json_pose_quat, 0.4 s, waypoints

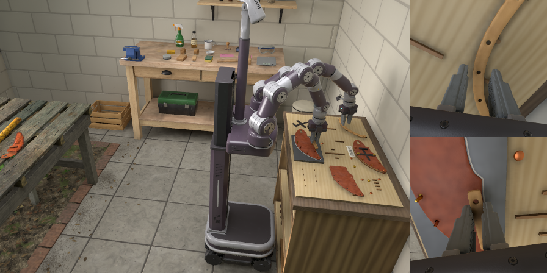R 370 35 67, 0 0 -100, 99 11 0, 15. L 592 292 62, 8 3 -100, 93 36 9, 30. Base. Camera -7 -1654 1097, -12 84 -53, 99 15 1
{"right": {"position": [0.370, 0.035, 0.067], "rotation": [0.001, 0.668, 0.744, 0.001], "gripper": 0.015}, "left": {"position": [0.592, 0.292, 0.062], "rotation": [0.024, 0.564, 0.824, 0.037], "gripper": 0.030}, "base": [0.000, 0.000, 0.000]}

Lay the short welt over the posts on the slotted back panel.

{"right": {"position": [0.371, 0.034, 0.065], "rotation": [0.001, 0.668, 0.744, 0.002], "gripper": 0.000}, "left": {"position": [0.592, 0.290, 0.063]}}
